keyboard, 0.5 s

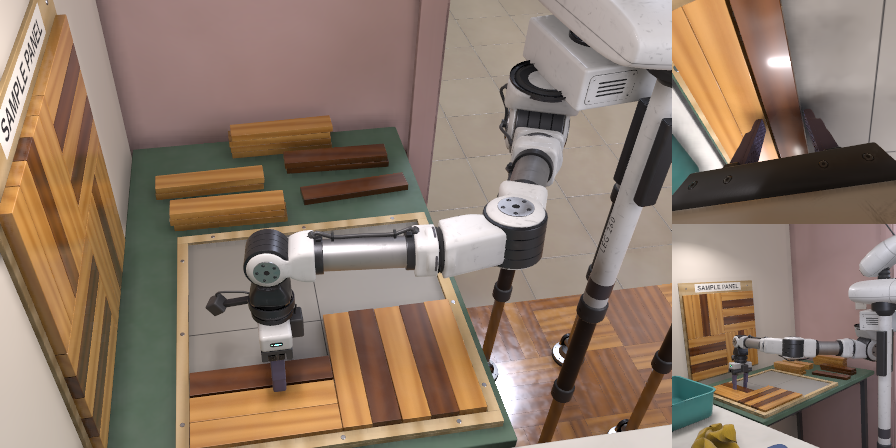R -92 942 707, 2 99 -13, -16 13 98, 54. Base. Camera 977, 0 67 75, 100 0 0

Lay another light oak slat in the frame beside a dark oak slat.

> a1 r11
